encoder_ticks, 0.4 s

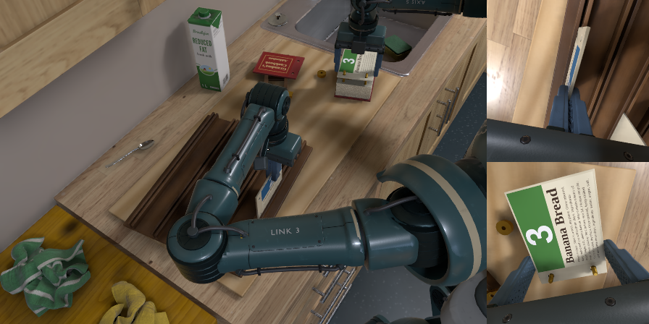R joints 94 8 -102 51 -78 83 -96, 593 -63 88, 0 1 -100, -67 -74 -1, 89. L joints 78 70 -76 121 88 -95 -2, 380 294 100, 1 0 -100, 80 60 1, 2. Torso joints 439. Base. Camera -187 559 878, 61 -22 -76, -43 -90 -8
3123,2136,884,2628,1155,2997,959,89,2941,2840,1183,3424,3047,972,2022,2,439,0,0,2048

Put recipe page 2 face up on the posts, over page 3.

3107,2142,879,2638,1144,2974,964,101,2989,2832,1223,3417,3103,906,2027,0,439,0,0,2048
